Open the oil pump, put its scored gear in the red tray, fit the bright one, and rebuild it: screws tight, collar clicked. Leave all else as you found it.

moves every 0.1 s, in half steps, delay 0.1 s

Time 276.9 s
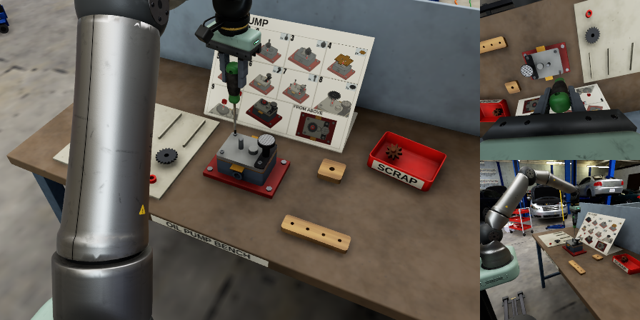C545 R493624443500600500422499563033e465543360

R500506500500614500500
R498506501499614498500
R500506500497614499500
R500506500498616501500
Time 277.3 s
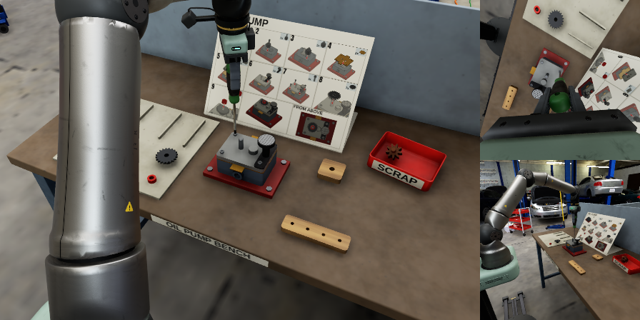C545 R493624443500600500507500600033e457545362

R500506500500616500500
R498506501499614498500
R500504500499606498500
R500496500500566500500
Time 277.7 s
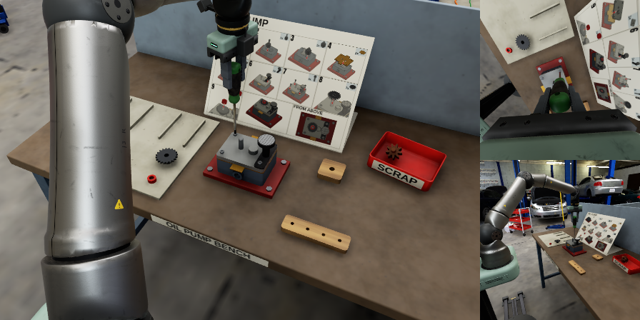C545 R493624443500600500573500568033e453547364

R500488500500518500500
R500488500500458500500
R500496500500410500500
R502500499500392500500
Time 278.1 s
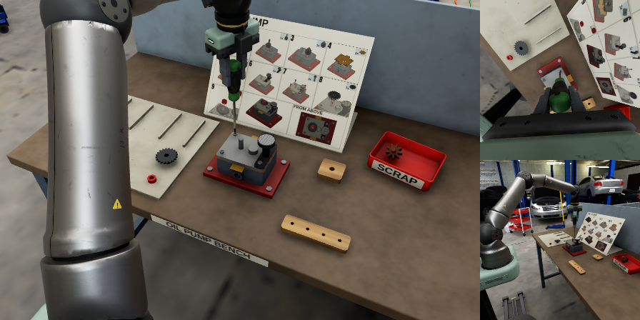C545 R493623443500600500569500572033e453547364

R500498500500390500500
R498498501500388500500e517492493
R501500502500388500500
R500500500500388500500
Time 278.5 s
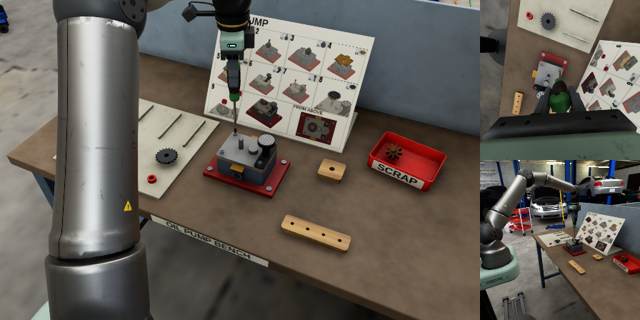C545 R493623443500600500492500600033e458545362

R500500500500388500500
R500500500500388500500
R498500501500388500500
R500500500500388500500
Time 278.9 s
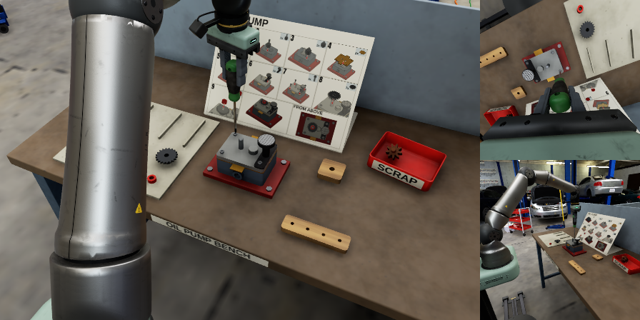C545 R493623443500600500419500559033e463543360

R500500500500388500500
R500500500500388500500
R500498500500388500500
R500500500500388500500
